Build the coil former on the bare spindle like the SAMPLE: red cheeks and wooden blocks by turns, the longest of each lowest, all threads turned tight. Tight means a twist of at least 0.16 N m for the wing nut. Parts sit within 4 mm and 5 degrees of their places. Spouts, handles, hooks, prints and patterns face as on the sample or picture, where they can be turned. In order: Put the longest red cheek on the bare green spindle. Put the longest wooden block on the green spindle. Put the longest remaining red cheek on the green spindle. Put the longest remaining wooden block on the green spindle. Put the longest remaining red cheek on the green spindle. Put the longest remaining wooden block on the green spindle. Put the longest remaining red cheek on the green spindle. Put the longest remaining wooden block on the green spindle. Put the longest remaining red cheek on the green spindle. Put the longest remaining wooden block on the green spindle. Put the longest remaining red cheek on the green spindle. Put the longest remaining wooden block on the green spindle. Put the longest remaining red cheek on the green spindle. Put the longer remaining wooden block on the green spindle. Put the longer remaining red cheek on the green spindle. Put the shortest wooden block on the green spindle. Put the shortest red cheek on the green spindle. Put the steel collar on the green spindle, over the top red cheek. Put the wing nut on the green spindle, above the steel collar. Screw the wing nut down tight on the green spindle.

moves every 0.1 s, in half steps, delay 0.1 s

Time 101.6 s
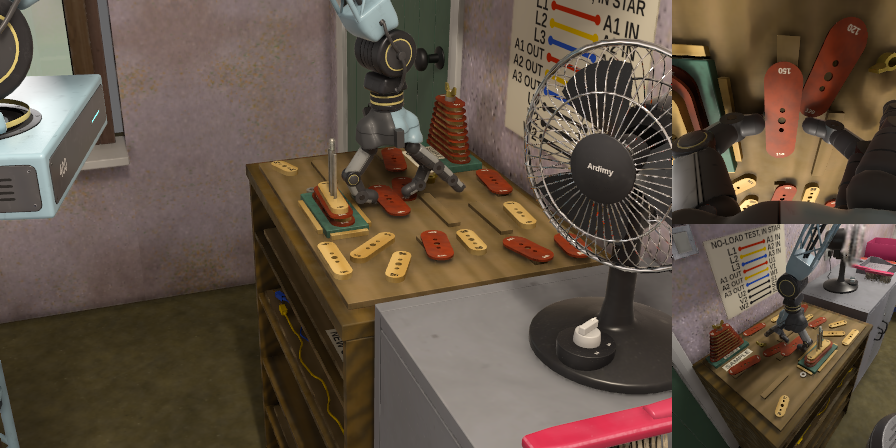C525 R521656611504600501596496529046t500464658i530625657m500533660r470625657e462490576

hold
Rm500499500
Rt500504500m500495500
Rt500507500m500492500
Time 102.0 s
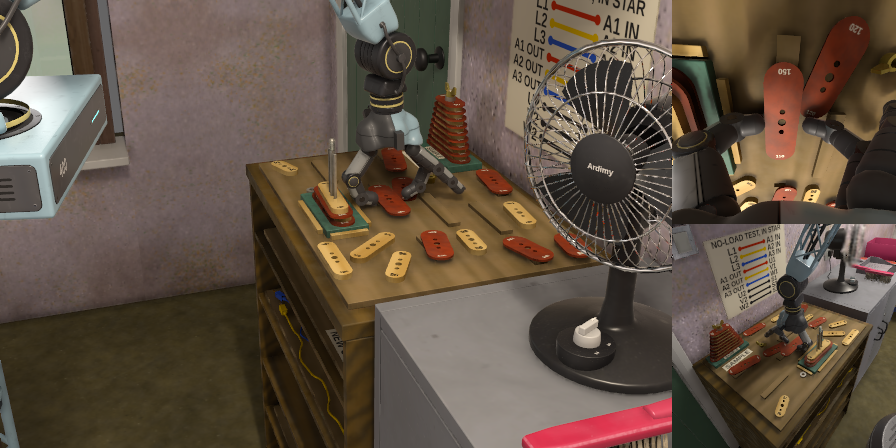C525 R521656611504600501596496529044t500465658i530625657m500532660r470625657e463490576

Rt500510500m500495500
Rt500505500m500495500
Rt500501499i500499501m500497499r500498501
Rt500501498i500493506m500494497r500493506
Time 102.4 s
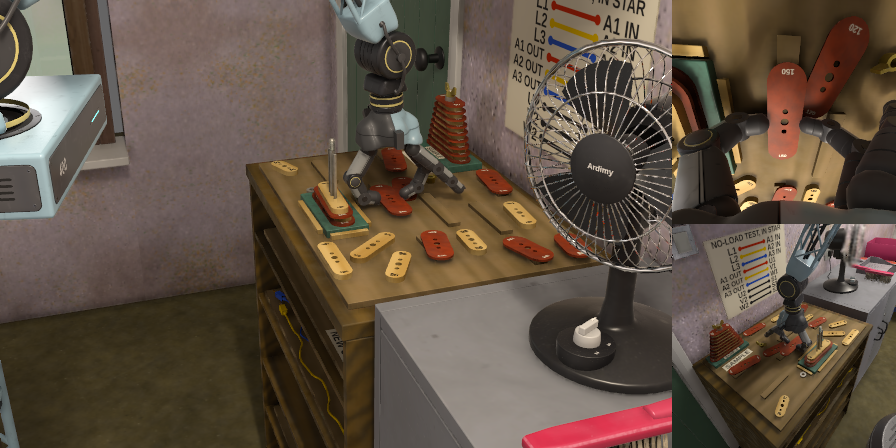C525 R521656611504600501595496529037t500469659i530625657m500529661r470625657e463490576

Rr500493506
Rt500503499i500492506m500494498r500492506
Ri500492506m500495499r500492506
Ri500492506r500492506
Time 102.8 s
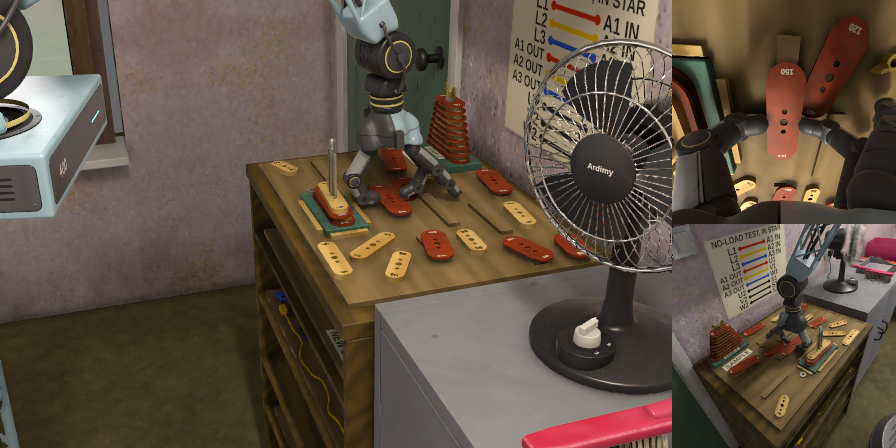C525 R521656611504600501596496529037t500468658i530615664m500528659r470615664e463490576

Ri500492505r500492505
Ri500492505r500492505
R500500500i500492505r500492505
R500490500i500492504r500493504
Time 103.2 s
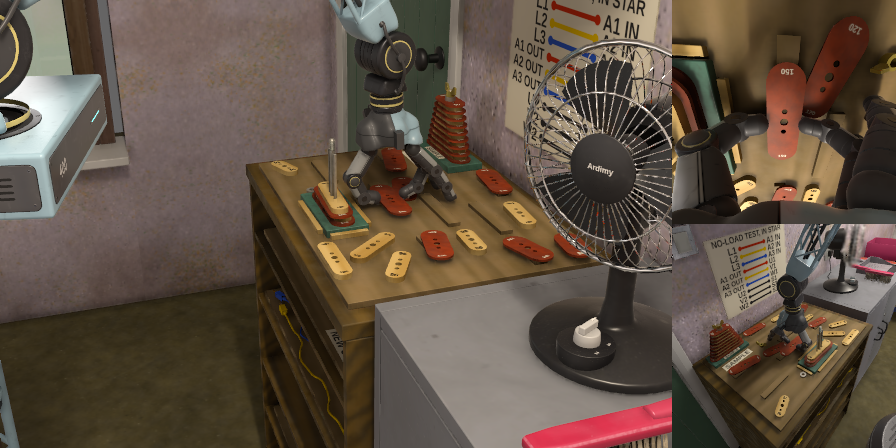C525 R521656611504600501595496529037t500469658i530607670m500528660r470607670e463490576

R500476498
R500452498
R499430498
R496410499
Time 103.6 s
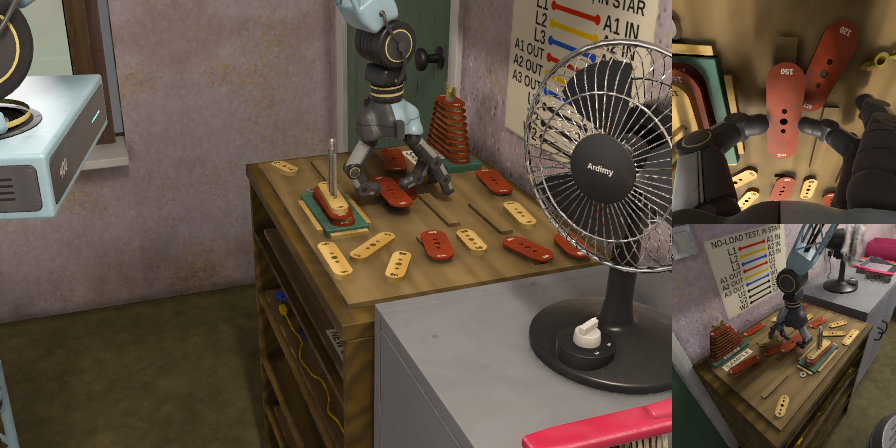C525 R521649611504600501595496529036t500469658i530600673m500528660r470601673e461487575

R492398498
R483394494
R470398486500500500500
R454410478e436428469
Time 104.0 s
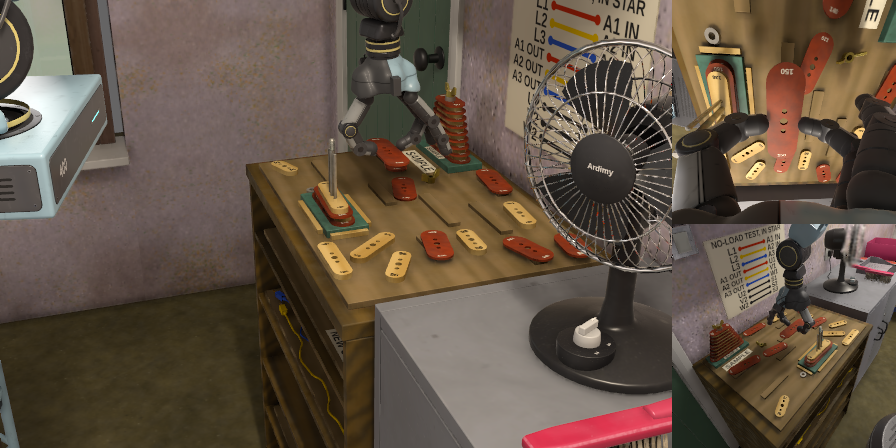C525 R517626610504600502595495529036t500469658i530600673m500528660r470601673e450470567

R439424470
R428448467498500500500
R426472465499500498500
R432500468
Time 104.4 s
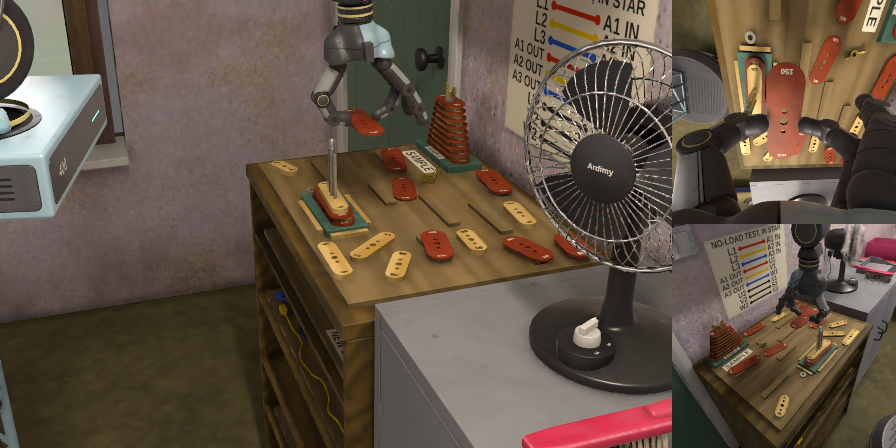C525 R506615604505600502595494529036t500469658i530600673m500528660r470601673e440459562

R443518473
R461526482
R478524488
R491512496
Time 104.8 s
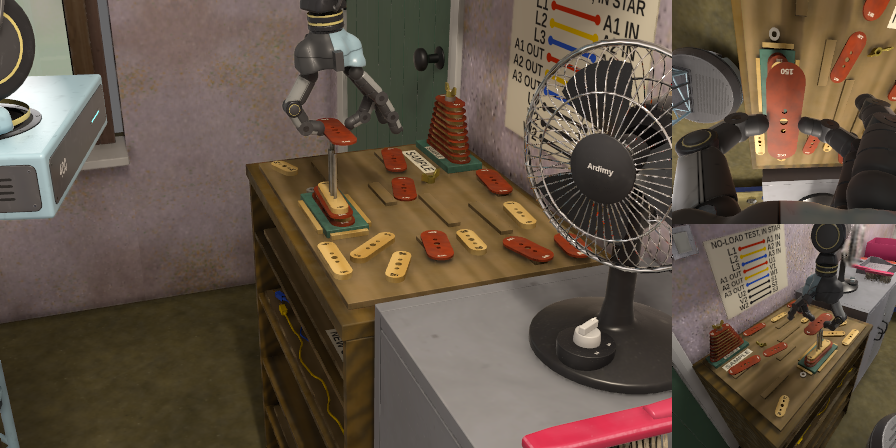C525 R495618599506600502595494529036t500469658i530600673m500528660r470601673e434455560

hold
hold
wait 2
R500502500
R500504500500500502500
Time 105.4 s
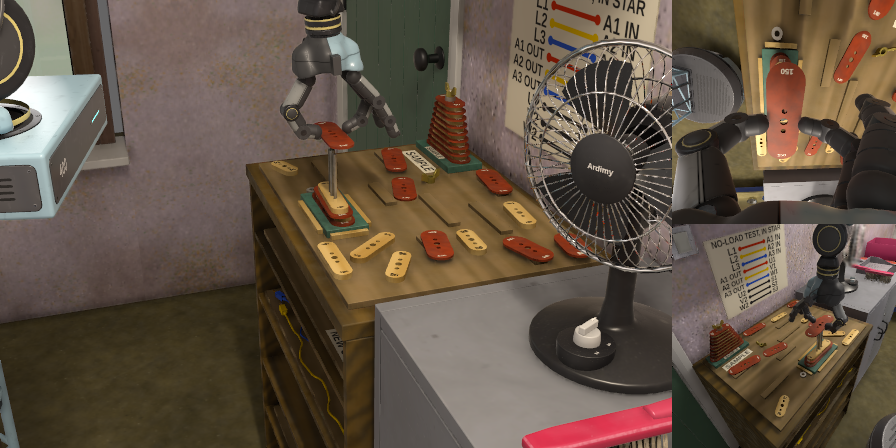C525 R495619599506600501595494529036t500469658i530600673m500528660r470601673e434455560

R500508500
R500510500
R500512500
R500498500
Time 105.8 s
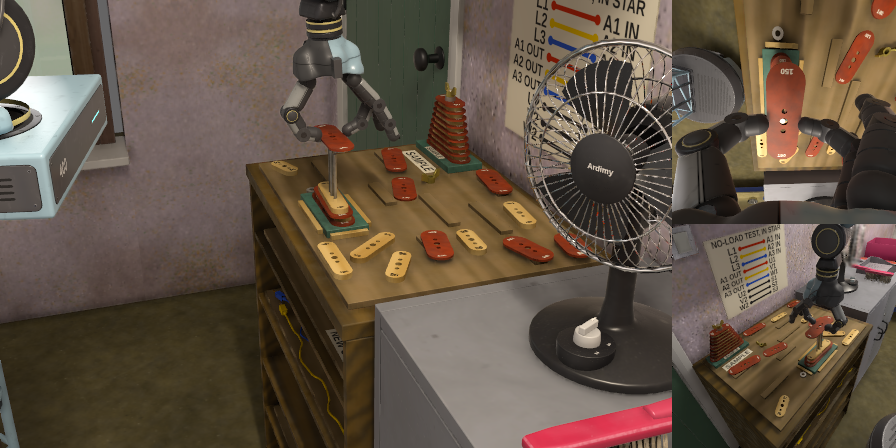C525 R495621599505600501595495529036t500469658i530600673m500528660r470601673e435456561

hold
hold
R500498500
hold
